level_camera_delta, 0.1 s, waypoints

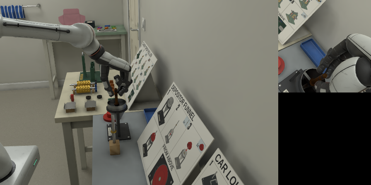R -107 473 1114, -1 100 0, 87 1 49, 17, tips 22 47 176, 34 86 178, 9 84 178, -14 57 94, -30 55 85. Base. Camera 675, -1 40 92, 100 2 0

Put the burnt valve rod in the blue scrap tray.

R500500500500500500493t500503500i500496500m500495500r500500500l500500501 B500500500
